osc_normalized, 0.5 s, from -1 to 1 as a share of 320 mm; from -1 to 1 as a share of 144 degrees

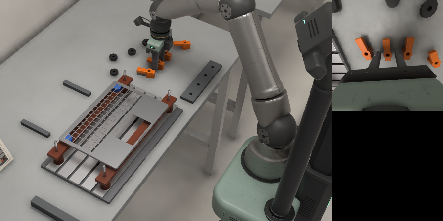R 553 -171 16, 0 0 -100, 11 -99 0, 40. Base. Camera -190 1128 1349, 32 -60 -73, -85 -52 5

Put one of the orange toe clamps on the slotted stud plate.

[0.002, 0.002, -0.019, 0.000, 0.000, 0.003, 0.68, 0.000, 0.000, 0.000]
